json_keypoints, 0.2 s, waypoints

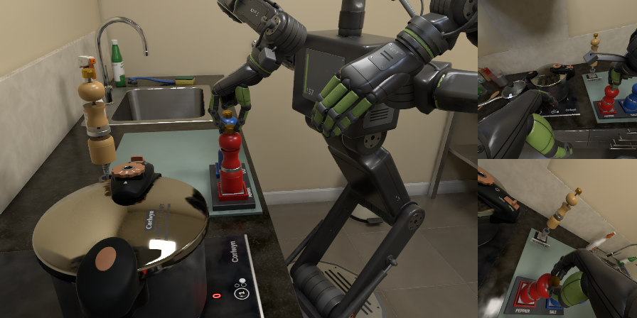R 430 110 201, 1 -3 -100, 78 -63 3, 18, tips 17 30 124, 24 63 125, 6 62 126, -10 43 56, -22 42 51. L 343 357 286, 0 -40 -92, -100 1 0, 75, tips 15 -2 124, 21 -92 125, 4 -92 125, -13 -92 122, -27 -94 107. Base. Camera 747 791 487, -40 -80 -44, -89 45 0
{"right": {"points": [428.3, 113.8, 321.4, 415.3, 121.9, 200.9, 444.5, 98.3, 202.0], "thumb": [16.7, 29.9, 124.4], "index": [23.9, 62.8, 125.1], "middle": [5.6, 62.1, 125.5], "ring": [-10.0, 43.4, 55.5], "little": [-21.9, 41.9, 50.7]}, "left": {"points": [342.4, 405.5, 395.8, 295.1, 357.7, 285.7, 389.9, 357.1, 286.0], "thumb": [15.2, -2.0, 124.4], "index": [20.9, -92.0, 125.2], "middle": [3.9, -91.7, 125.0], "ring": [-12.8, -92.4, 121.8], "little": [-27.4, -93.7, 107.3]}, "base": [0.0, 0.0, 0.000]}

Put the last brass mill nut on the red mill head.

{"right": {"points": [427.0, 113.6, 321.5, 406.6, 116.8, 201.1, 450.9, 104.2, 202.1], "thumb": [15.7, 24.9, 124.4], "index": [23.9, 67.8, 125.1], "middle": [5.6, 68.0, 125.5], "ring": [-10.1, 43.7, 55.3], "little": [-21.4, 41.3, 51.0]}, "left": {"points": [358.4, 394.3, 371.1, 307.5, 335.5, 268.0, 402.9, 332.4, 266.8], "thumb": [15.3, -1.7, 124.4], "index": [20.8, -92.3, 125.2], "middle": [4.0, -92.1, 125.0], "ring": [-12.8, -92.8, 121.8], "little": [-27.4, -92.7, 108.3]}, "base": [0.2, 0.2, 0.000]}
